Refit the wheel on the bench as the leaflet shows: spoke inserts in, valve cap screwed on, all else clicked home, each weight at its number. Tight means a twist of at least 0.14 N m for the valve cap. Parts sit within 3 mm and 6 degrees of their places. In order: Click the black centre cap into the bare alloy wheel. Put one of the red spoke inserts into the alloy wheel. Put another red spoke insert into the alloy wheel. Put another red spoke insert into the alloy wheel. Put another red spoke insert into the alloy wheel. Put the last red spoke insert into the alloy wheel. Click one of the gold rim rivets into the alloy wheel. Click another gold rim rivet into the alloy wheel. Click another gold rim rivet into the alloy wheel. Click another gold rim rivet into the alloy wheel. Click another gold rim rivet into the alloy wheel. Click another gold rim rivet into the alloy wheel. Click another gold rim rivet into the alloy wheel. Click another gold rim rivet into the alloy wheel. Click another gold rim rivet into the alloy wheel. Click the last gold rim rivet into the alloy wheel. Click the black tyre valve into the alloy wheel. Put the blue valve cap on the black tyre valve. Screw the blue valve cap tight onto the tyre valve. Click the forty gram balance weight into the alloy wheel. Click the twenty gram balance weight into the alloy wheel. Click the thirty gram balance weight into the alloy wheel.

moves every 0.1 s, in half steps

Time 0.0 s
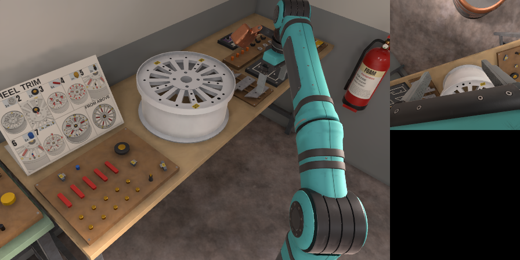C544 R570648456500600500427500431110

R500498497
B504499500
B515495500
R499498499 B530491500
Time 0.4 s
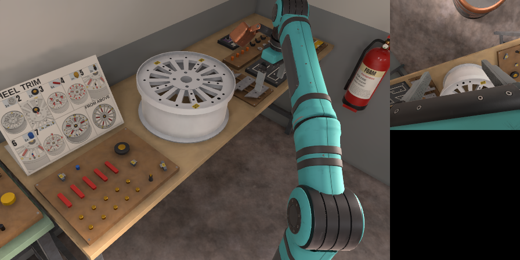C544 R568648460500600500427500431110

B542487500
B551485500
B555483500
B555484500
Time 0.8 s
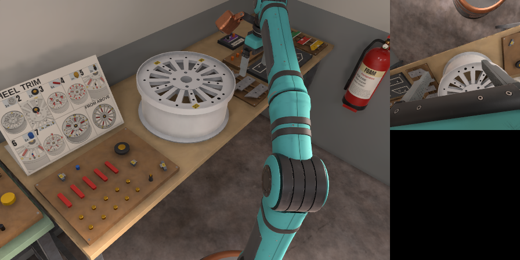C544 R557648481500600499427499431110

B549485501
B540488501
B528491500
B514496500
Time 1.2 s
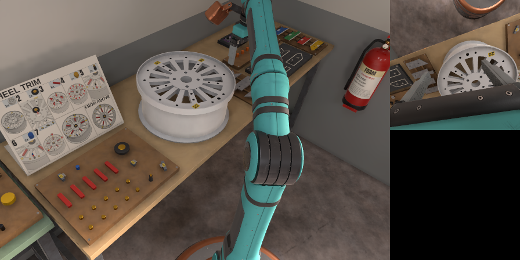C544 R550648495500600499427499431110

hold
hold
hold
hold
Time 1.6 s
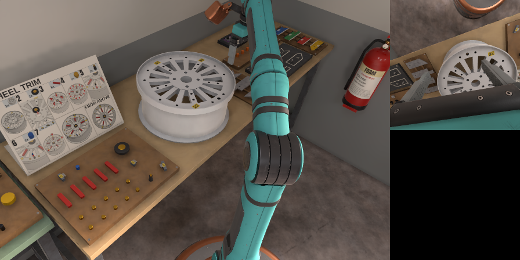C544 R550648495500600499427499431110

R500498497 E495505
E476527
E446559
E417591
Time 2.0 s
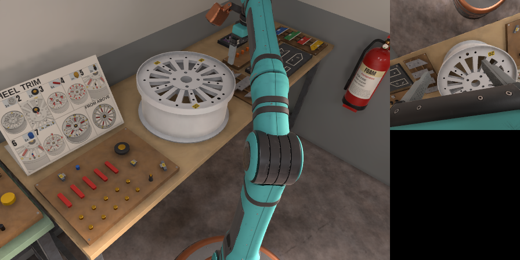C544 R550648495500600499427500431110

E399610
E398611
E416592
E446558
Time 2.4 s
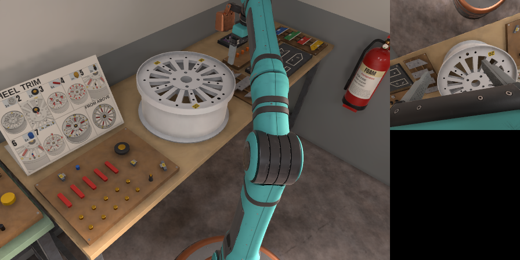C544 R550648495500600499427499431110

hold
hold
hold
hold
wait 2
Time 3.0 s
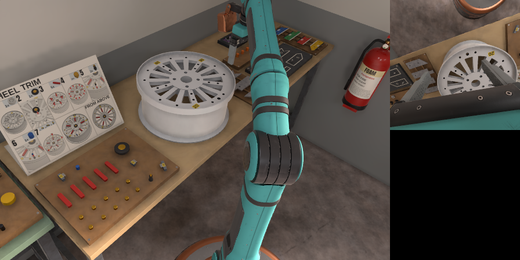C544 R550648495500600499427499431110

R480500489501500499464
R457504478
R424514464503498500500
R400524454501496501500
